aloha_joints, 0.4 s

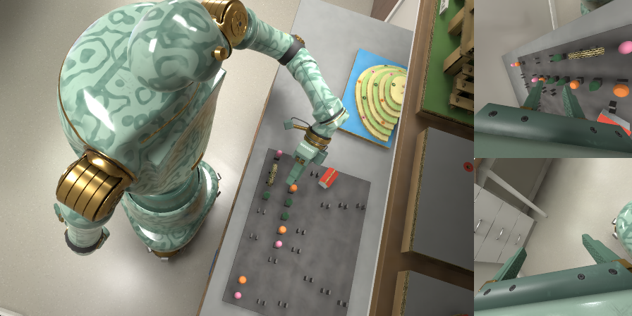R joints -2 21 -98 29 -83 51 26, -215 -260 529, -81 25 -53, 53 71 -47, 110. L joints 37 40 -35 119 106 -94 -112, 409 97 963, 4 -67 -74, 24 73 -64, 39. Torso joints 342. Base. Camera 332 -308 1945, -8 35 -93, 86 50 11
[0.644, 0.697, -0.618, 2.085, 1.855, -1.640, -1.957, 0.35, -0.035, 0.361, -1.707, 0.508, -1.456, 0.888, 0.457, 1.00, 0.342, 0.000, 0.000, 0.000]

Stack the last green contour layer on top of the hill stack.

[0.802, 0.665, -0.812, 2.101, 1.898, -1.880, -2.072, 0.35, -0.035, 0.361, -1.707, 0.510, -1.457, 0.887, 0.458, 1.00, 0.342, 0.000, 0.000, 0.000]
